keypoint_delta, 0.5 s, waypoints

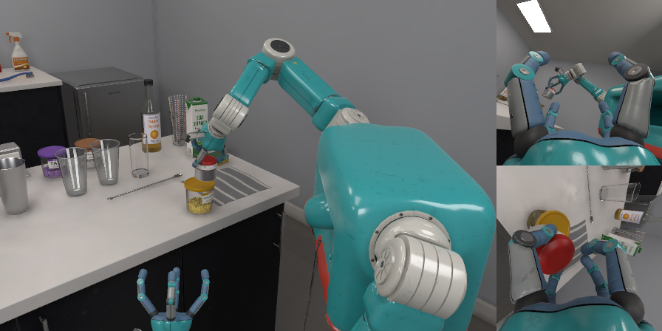R -116 446 1130, -39 72 58, 33 -47 81, 47, tips 0 -49 123, 12 0 116, 0 12 116, -47 0 123. L -130 542 695, -1 -83 56, 9 -56 -82, 105, tips 0 59 123, 60 0 123, 0 -60 123, -59 0 123. Camera 647, 1 39 92, 100 -3 0

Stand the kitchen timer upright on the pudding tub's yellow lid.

R482513527510496512498508488t501527495i500500500m500500500r536491489 L500500500501497496500502504t500500500i500500500m500500500r500500500
